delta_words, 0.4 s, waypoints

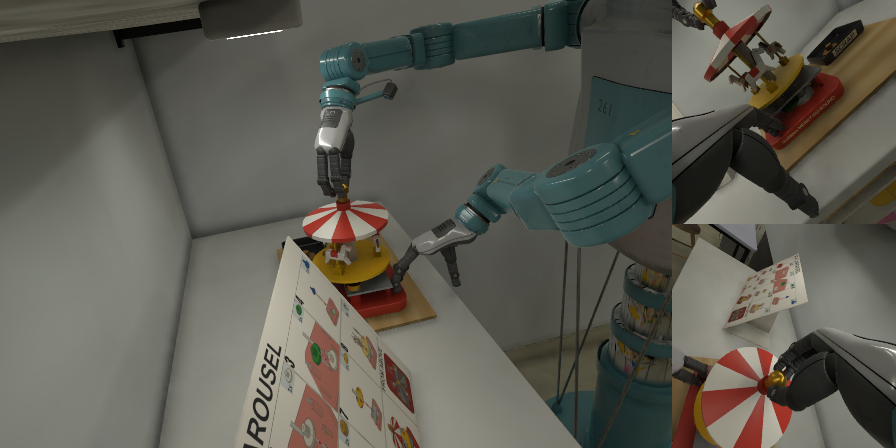R -29 298 761, 0 100 1, -42 1 -91, 19, tips 15 30 124, 24 65 125, 6 63 125. L 112 502 731, -16 99 -3, 98 16 15, 96, tips 15 12 123, 24 -106 124, 6 -107 125. Base. Camera 1338, -6 44 90, 99 13 0

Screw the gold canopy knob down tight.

R near 1 cw 42 close 14t501508498i499494499m500495498 L right 1 down 2 tipright 2 close 1t500499500i500500500m500504501 B500500500
